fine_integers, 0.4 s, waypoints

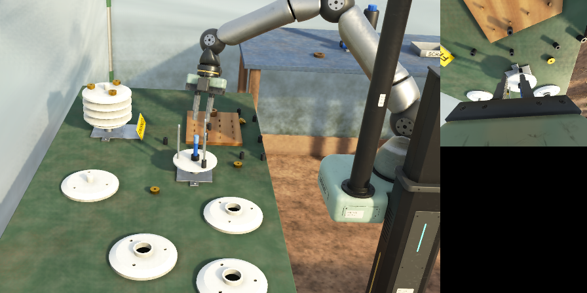R 165 576 120, -38 11 -92, -28 -96 0, 26. Base. Camera -1235 608 774, 88 -6 -47, -3 -100 6
16468,57561,12030,-29919,4350,6145,2609,0,0,0

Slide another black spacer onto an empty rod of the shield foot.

16849,57614,1911,-30085,3933,5833,2609,-10,6,0
